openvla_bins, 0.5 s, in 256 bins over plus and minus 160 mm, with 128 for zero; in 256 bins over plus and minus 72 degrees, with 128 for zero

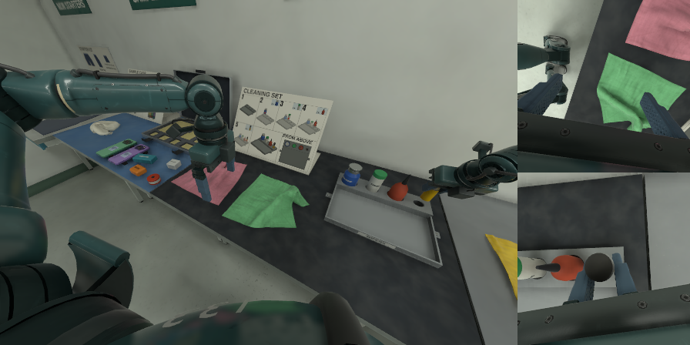R 540 50 534, 20 32 92, 94 21 -28, 25. L -101 20 449, -2 77 63, 36 -59 73, 110. Base. Camera 475, 0 -77 -64

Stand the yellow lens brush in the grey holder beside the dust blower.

127 133 133 128 128 128 40 128 128 128 128 128 128 255 128 128 128
